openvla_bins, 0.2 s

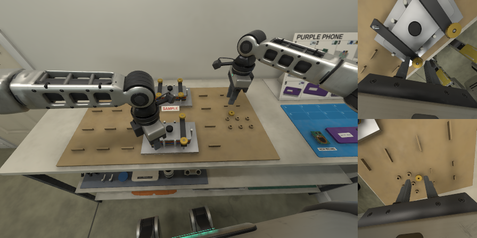R 212 -86 553, 0 64 76, 8 -76 64, 33. L -83 72 444, 0 64 76, 54 64 -54, 37. Base. Head -10 50. Camera 475, 0 -64 -77

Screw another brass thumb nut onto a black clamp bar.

128 128 128 128 128 128 77 128 128 128 128 128 128 89 128 128 128 128 128
